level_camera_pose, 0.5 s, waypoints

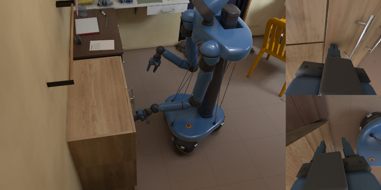R 86 1533 1855, -34 94 -6, 93 34 16, 54. L -82 1668 1378, -85 50 -15, 49 87 9, 2. Base. Camera 2124, 1 71 71, 100 -1 0
R521883714466594494593534516054 L480917595415550485549587509002 B500500500

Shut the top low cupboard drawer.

R521883714467594494593534516094 L490915596417554485553584510044 B501500500
